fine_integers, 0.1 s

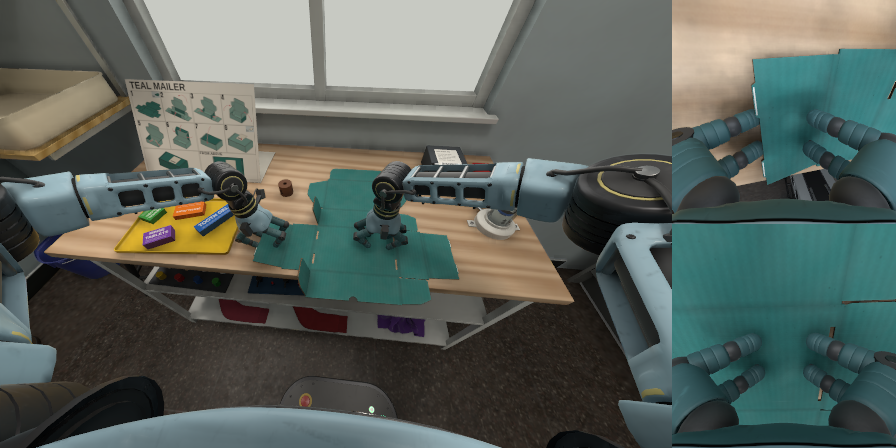R 497 -73 -1, 0 0 -100, 0 -100 0, 39, tips 19 -27 112, 19 28 112, -19 28 112, -19 -28 112. L 468 227 3, 0 -21 -98, 1 -98 21, 39, tips 19 28 112, 19 -27 112, -19 -27 111, -19 27 112. Base. Head 6 50. Camera 127 9 522, 63 6 -77, 10 -100 0
49748,-7287,-141,31403,-77,-17,3879,1857,-2744,11169,1857,2755,11178,-1857,2766,11187,-1857,-2756,11175,46835,22704,271,29319,115,-26,3897,1855,2784,11209,1857,-2733,11159,-1857,-2719,11145,-1857,2744,11182,0,0,0,983,8805

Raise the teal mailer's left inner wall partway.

49683,-7321,-1133,31429,-76,-29,4096,1857,-2862,11185,1857,3027,11302,-1857,3017,11387,-1857,-3171,11293,46922,20847,2237,29183,108,10,3904,1854,2836,11242,1857,-2712,11156,-1857,-2709,11173,-1857,2717,11220,-5,2,0,982,8799
